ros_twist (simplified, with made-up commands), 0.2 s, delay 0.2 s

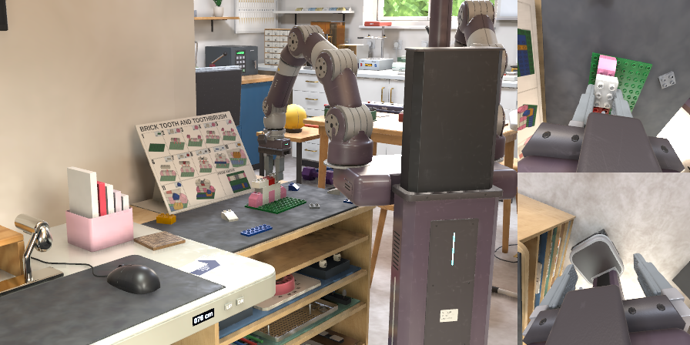R 313 -232 856, -1 0 -100, -33 -95 0, 94. L 429 321 814, -1 1 -100, -73 -68 0, 30. Base. Camera -1666 717 1319, 96 -16 -23, -16 -99 0

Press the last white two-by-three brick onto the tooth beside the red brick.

right_twist: {linear: {x: -0.002, y: -0.001, z: 0.000}, angular: {x: 0.00, y: 0.00, z: 0.00}}
right_gripper: {position: 0.094}
left_twist: {linear: {x: -0.005, y: -0.001, z: -0.030}, angular: {x: 0.00, y: 0.00, z: 0.00}}
left_gripper: {position: 0.020}
cmd_vel: {linear: {x: 0.000, y: 0.000}, angular: {z: 0.00}}
